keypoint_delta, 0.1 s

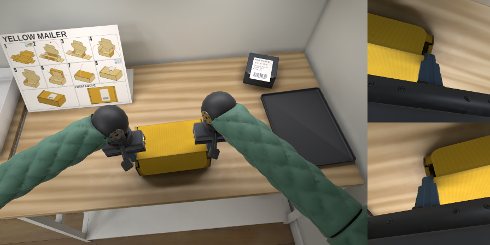R 51 725 354, -7 100 -1, -99 -7 -12, 0. L -187 725 325, 7 100 1, -99 7 -12, 0. Base. Camera 832, -4 85 53, 100 4 0

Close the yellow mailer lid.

R512494504499500499499500499 L491490501496500500505499500 B500500500
